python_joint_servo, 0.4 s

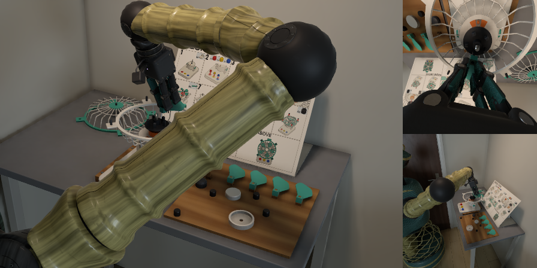R joints 148 45 49 117 -75 -78 87, 672 -243 1012, 31 -17 -93, 48 88 0, 13. Torso joints 429. Camera -397 -620 1543, 84 23 -49, 28 -96 4
arm.servo_j([2.579, 0.787, 0.860, 2.041, -1.314, -1.363, 1.521])
arm.gripper.move(0.013)
torso.move(0.429)

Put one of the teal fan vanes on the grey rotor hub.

arm.servo_j([2.578, 0.790, 0.858, 2.045, -1.318, -1.360, 1.522])
arm.gripper.move(0.000)
